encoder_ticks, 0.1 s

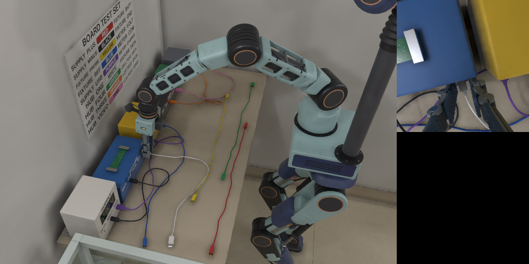R joints -32 51 -23 83 24 45 1, 609 173 63, 10 1 -100, 2 -100 -1, 23. Torso joints 358. Base. Camera 165 1074 1074, 19 -70 -68, -96 -27 0
1682,2624,1782,2993,2318,2564,2055,23,358,0,0,2048

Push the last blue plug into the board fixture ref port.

1679,2619,1782,2999,2318,2560,2055,23,358,0,0,2048
